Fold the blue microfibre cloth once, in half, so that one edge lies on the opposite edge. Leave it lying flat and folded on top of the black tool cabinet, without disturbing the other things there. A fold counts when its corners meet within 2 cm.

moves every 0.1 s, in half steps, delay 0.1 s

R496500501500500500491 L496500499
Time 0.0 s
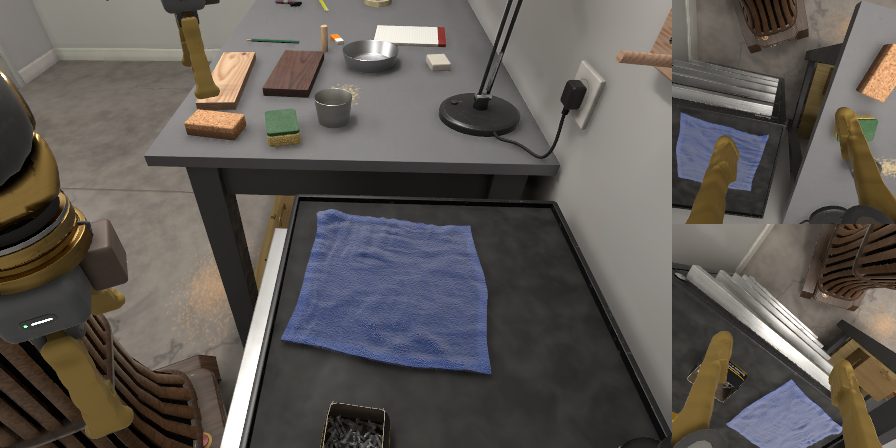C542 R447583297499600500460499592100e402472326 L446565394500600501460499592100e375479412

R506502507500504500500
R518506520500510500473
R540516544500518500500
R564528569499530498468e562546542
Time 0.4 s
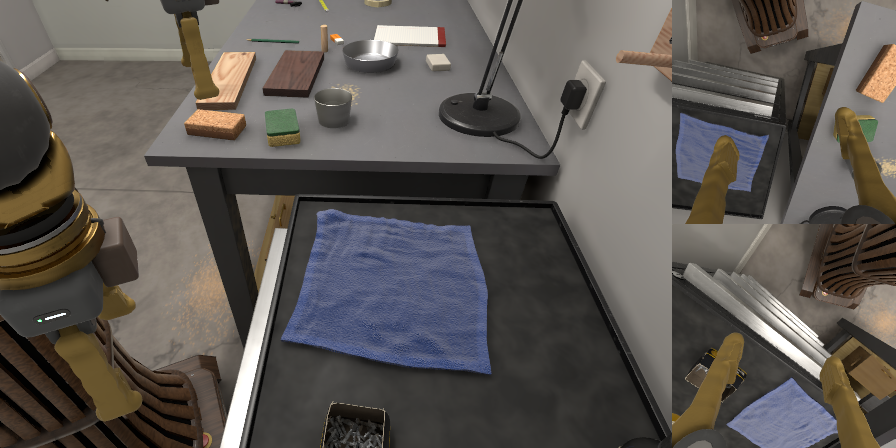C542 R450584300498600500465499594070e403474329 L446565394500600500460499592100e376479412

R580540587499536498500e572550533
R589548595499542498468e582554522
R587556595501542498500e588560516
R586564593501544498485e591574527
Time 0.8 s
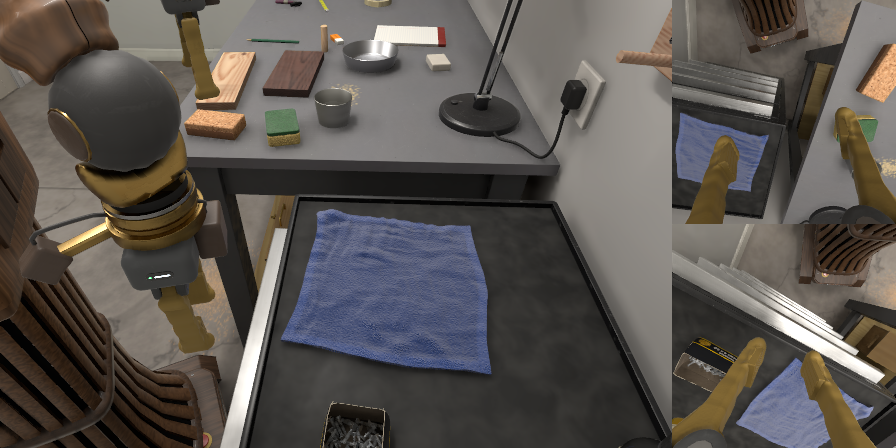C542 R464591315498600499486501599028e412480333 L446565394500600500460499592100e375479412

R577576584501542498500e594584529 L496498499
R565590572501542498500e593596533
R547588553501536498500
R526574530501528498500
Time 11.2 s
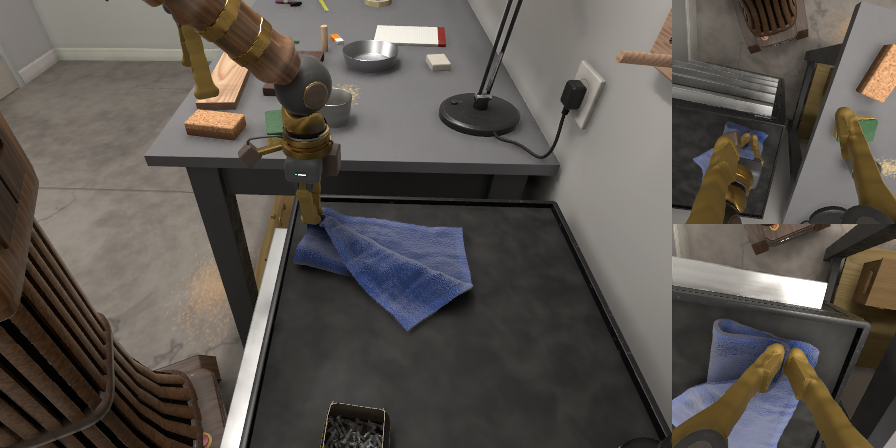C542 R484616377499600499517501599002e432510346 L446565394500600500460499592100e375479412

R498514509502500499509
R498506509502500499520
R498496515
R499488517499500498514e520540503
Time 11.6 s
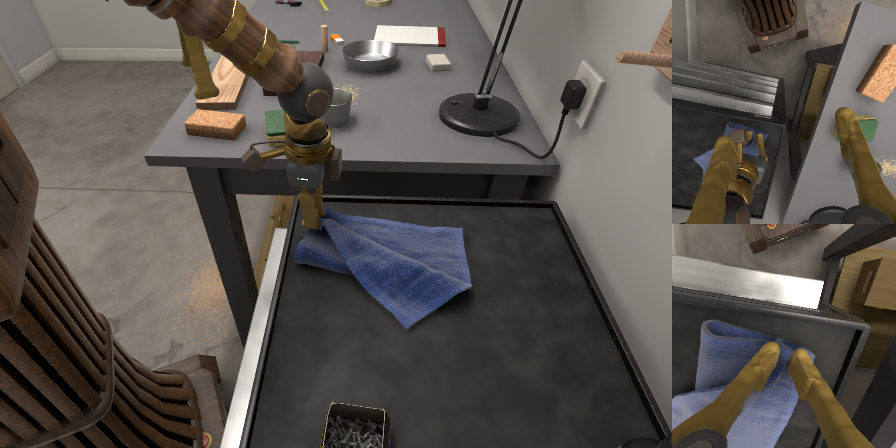C542 R484618379499600500517500599023e432512347 L446565394500600500460499592100e375479412

R497476520e515532502
R502464514e515526500
R511448495502512499500e513514494
R522442468502524499500
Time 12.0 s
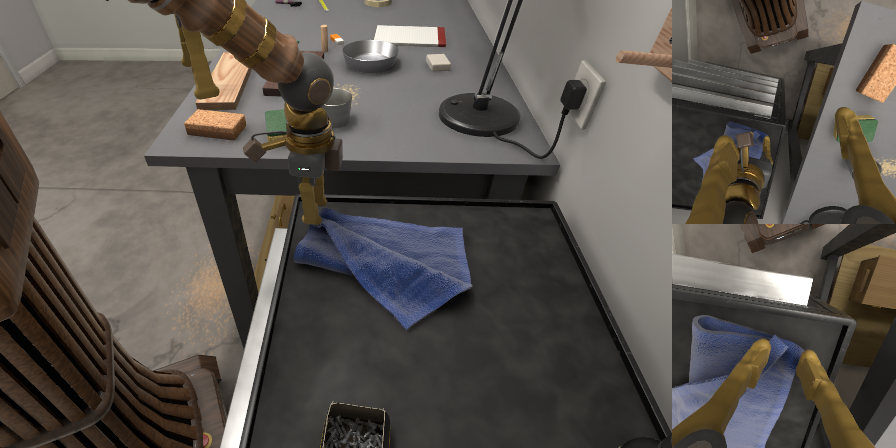C542 R485614382500600499517500599030e432510347 L446565394500600500460500592100e375479412

R540444436500536500500
R555456411500544500496
R567472395501548502500
R571486387501550502496
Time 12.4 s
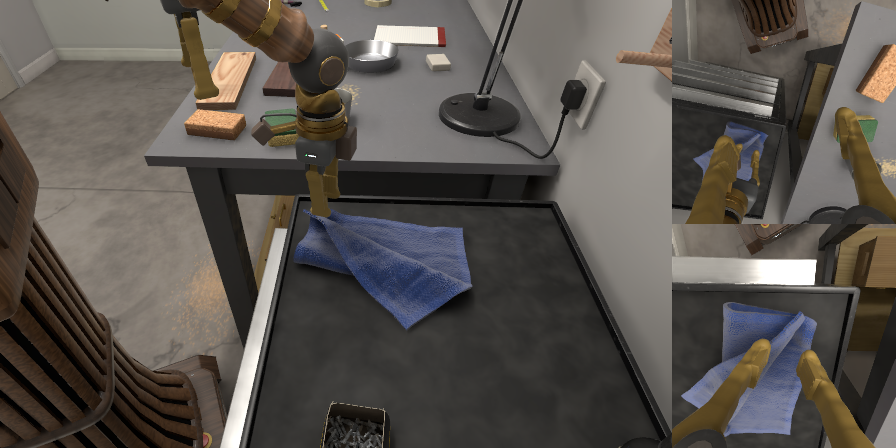C542 R492606372500600500537500593026e434506340 L446565394500600500460500592100e375479412

R572496385500550500500
R572502383500550500500
R570508385499550498500
R568516386500550500500
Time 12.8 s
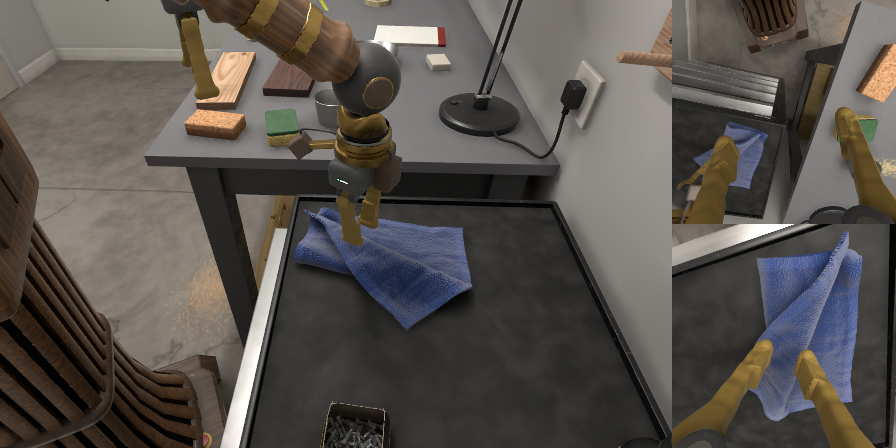C542 R505605353499600500562500578025e441509331 L446565394500600500460500592100e375479412

R564522393499548498500
R557528402499544498500
R541528427499534498500
R524526453500524500500
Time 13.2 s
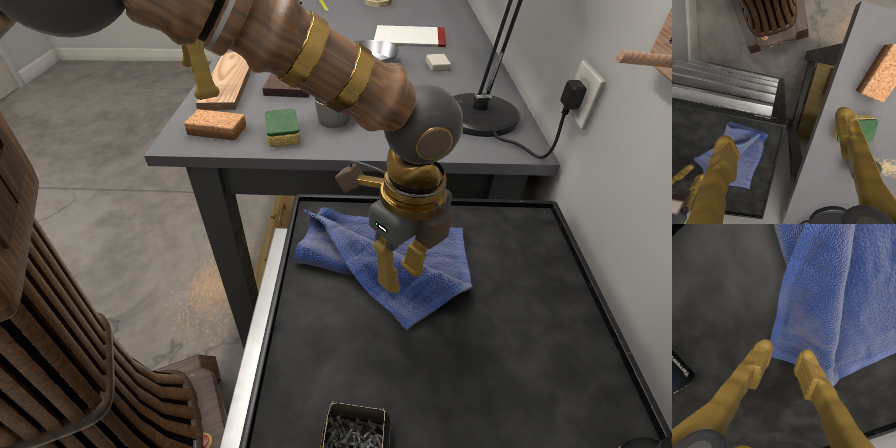C542 R517609336500600500581500559025e448517323 L446565394500600500460500592100e375479412

R508516477
hold
R493500498
R493498498499500498500
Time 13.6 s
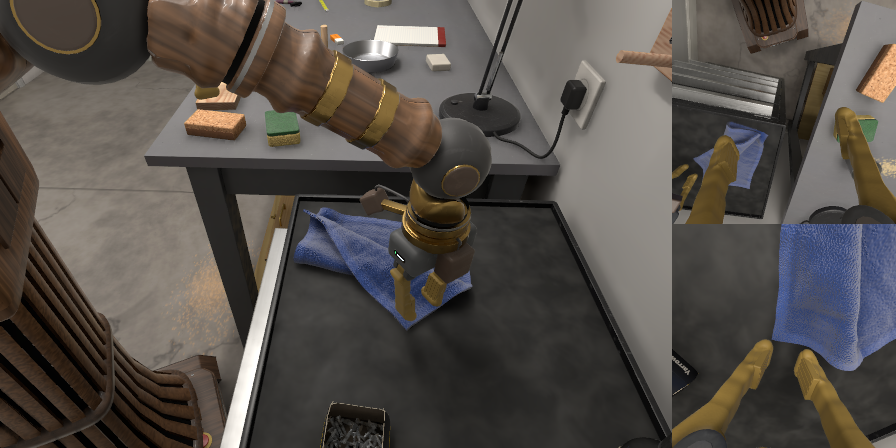C542 R520612332499600500585501552025e450520321 L446565394500600500460500592100e375479412

hold
hold
R492508500
R488528503
R487546506
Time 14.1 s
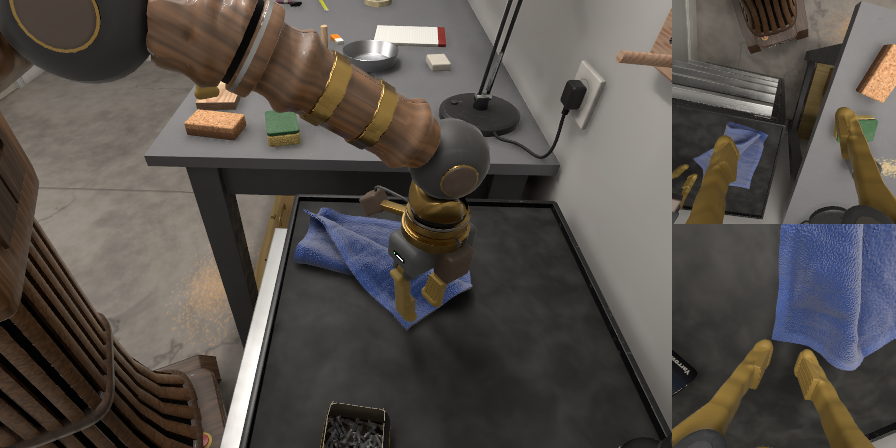C542 R520613332500600500585500552025e450521322 L446565394500600500460499592100e375479412

R488556508499500498500
R487550506
R488540503
R490526501
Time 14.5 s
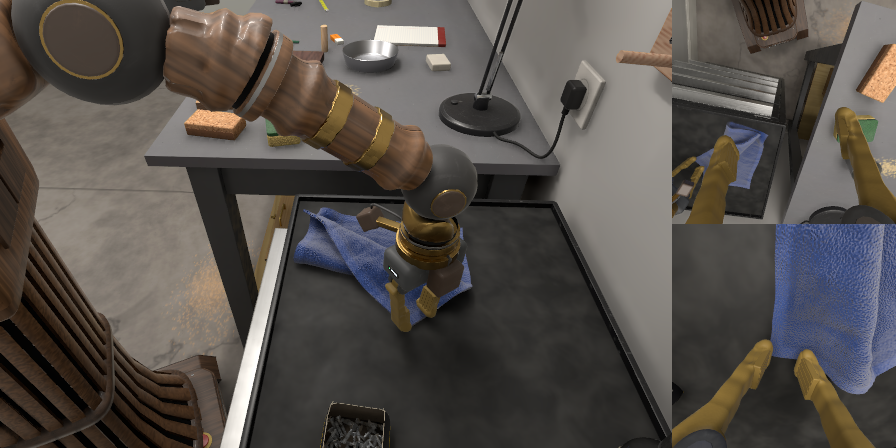C542 R519622334500600500585500552025e451526323 L446565394500600500460499592100e375479412

R489518499500502500497
R491514498
R489510499
R489508497501500502496
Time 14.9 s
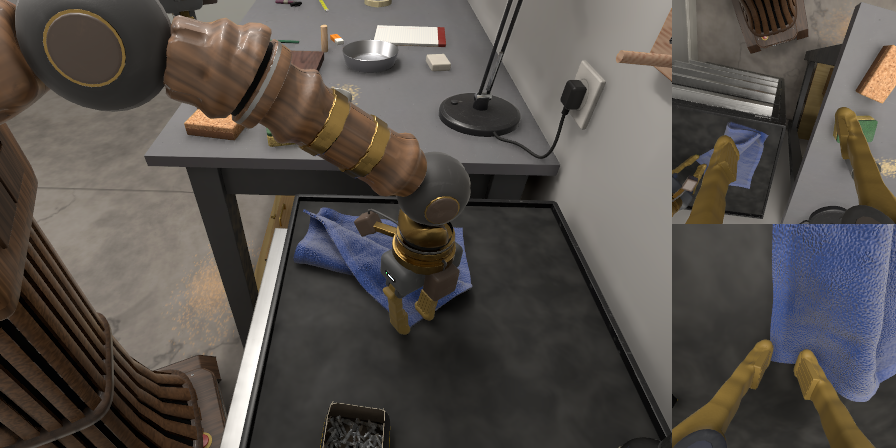C542 R519622334501600500586499552025e451526323 L446565394500600500460500592100e375479412

hold
hold
hold
hold
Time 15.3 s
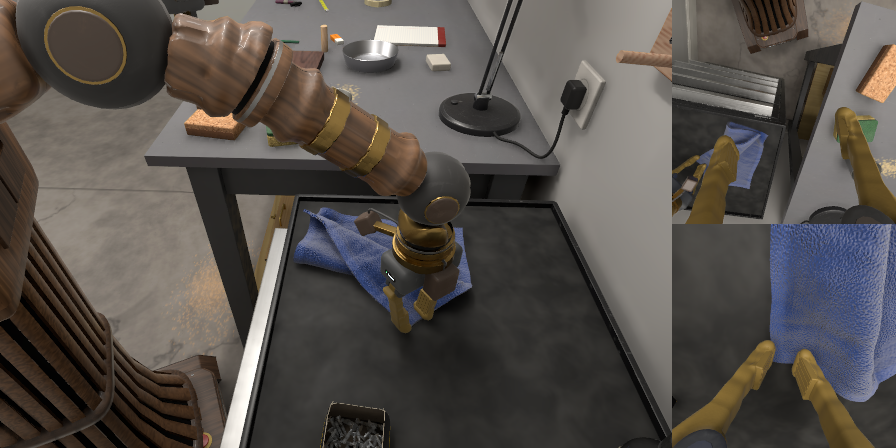C542 R519622334501600500586499552021e451526323 L446565394500600500460500592100e375479412

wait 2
R491506497499500502497
R493506498499500502491
R496506499
R498506499500500500496
R498506501500500500500
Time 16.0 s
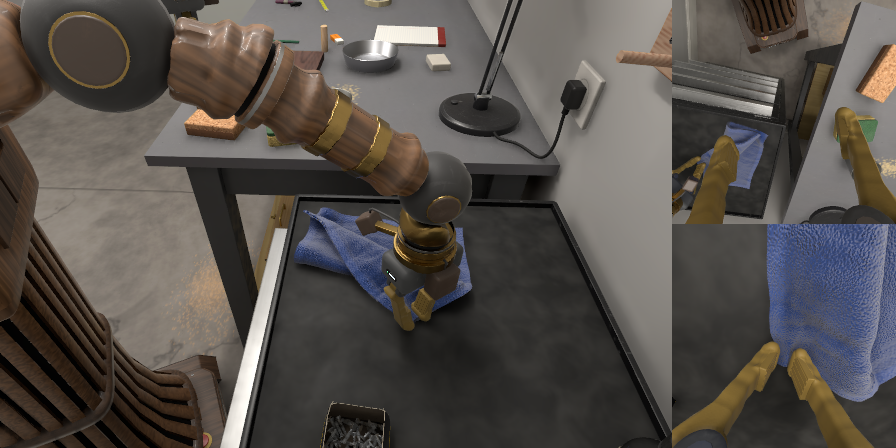C542 R519623334501600500585499552008e451527323 L446565394500600500460500592100e375479412

R498506499500500500495
R496508499
R496508499
hold
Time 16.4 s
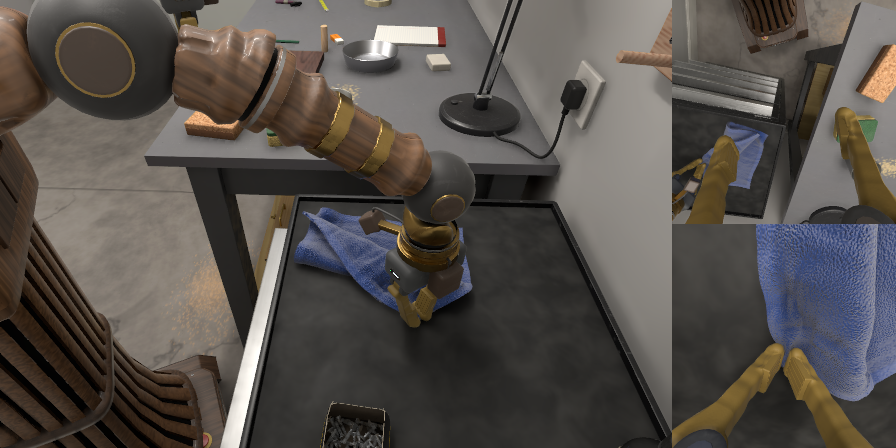C542 R520623335501600500585499552002e451528323 L446565394500600500460500592100e375479412

hold
R488508495
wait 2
R491502497500498500500
R493496498499494498500
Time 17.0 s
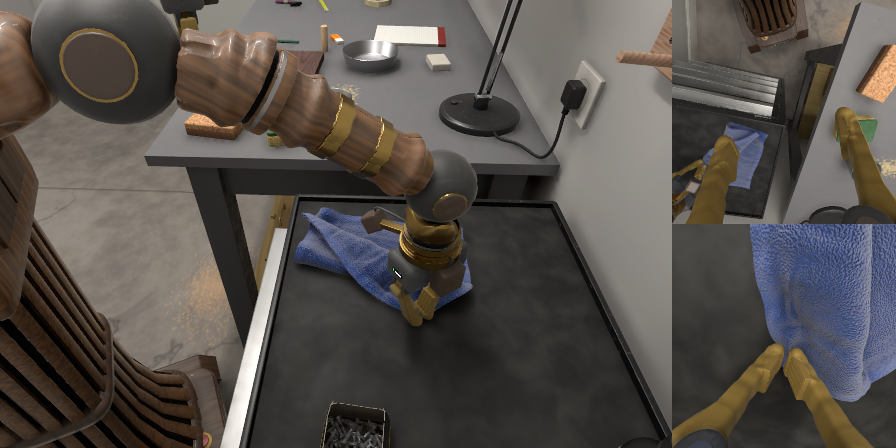C542 R521623335501600500585499552002e451529323 L446565394500600500460500592100e375479412

R497484503500488492500
R498470509500482485500
R505454517500474479500
R511442524499468475500
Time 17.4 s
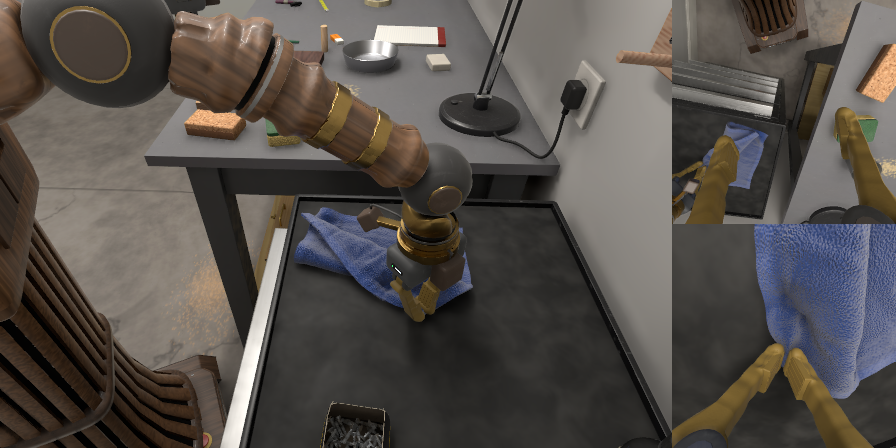C542 R522619337508600500580493560002e450523325 L446565394500600500460499592100e375479412

R518438534500464473500
R523442541500462471500
R529450548502460470500
R530460554501460468500
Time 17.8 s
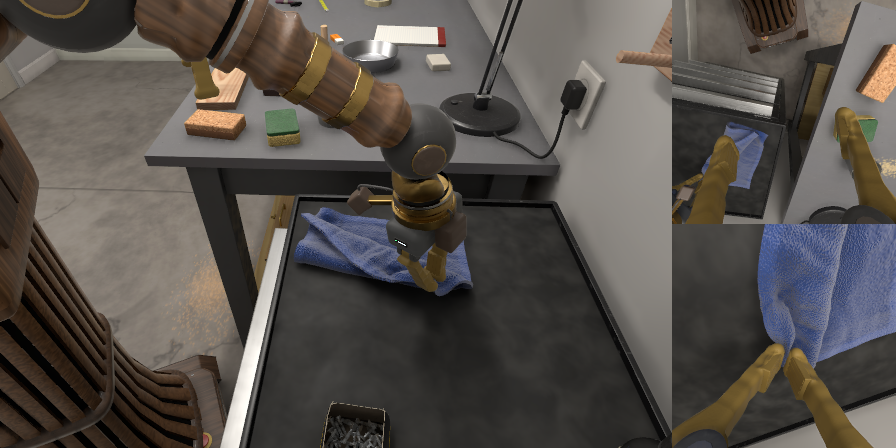C542 R526610344524597503563482575002e446515326 L446565394500600500460499592100e375479412

R534474559501460468500
R533486561499460469500
R533502563499460469500
R532514559500460471500
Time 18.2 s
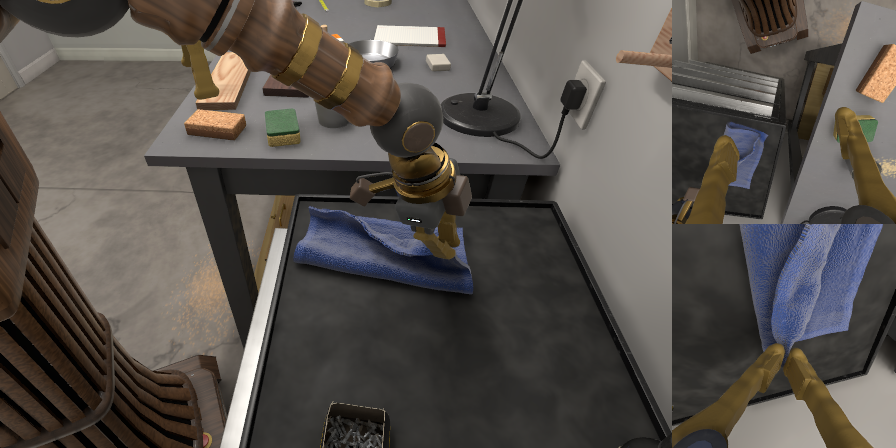C542 R533607354538592510540473588002e446516328 L446565394500600500460499592100e375479412

R529524554502464470500
R524530547502466472500
R517530537501470477500
R512526528501476481500
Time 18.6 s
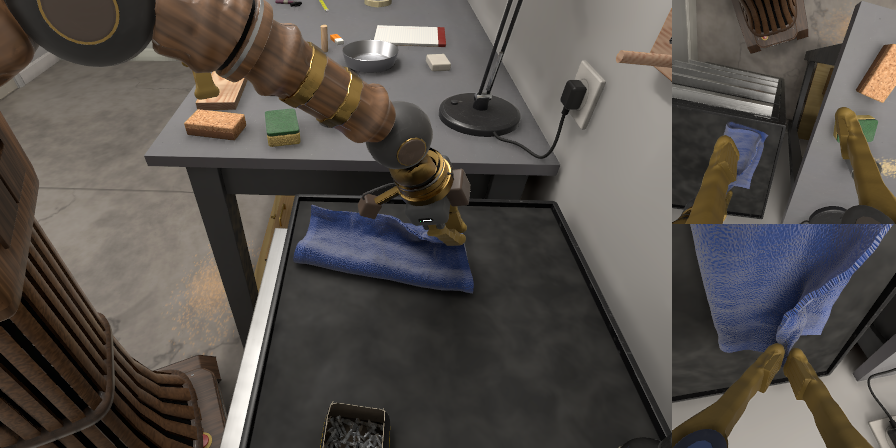C542 R538612363549585519517468593002e448522329 L446565394500600500460500592100e375479412

R505518517500482487500
R501510512502488491500
R497504505
hold
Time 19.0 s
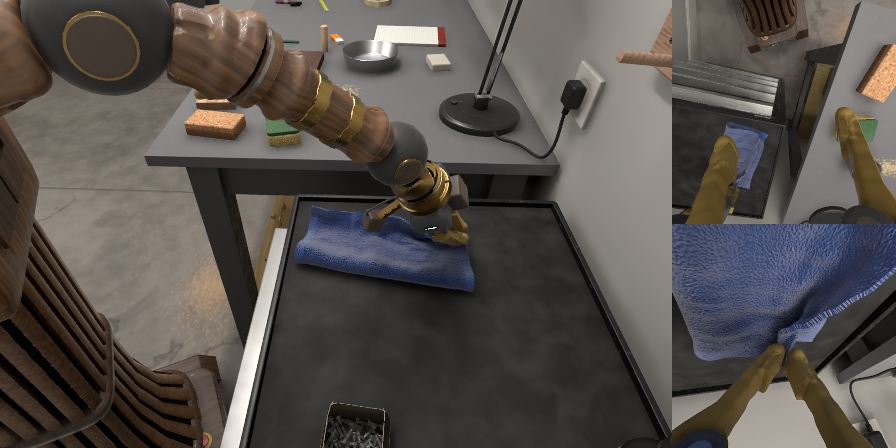C542 R540615366552582524508467594002e449525327 L446565394500600500460500592100e375479412

hold
R493498496499500498500
hold
hold
hold
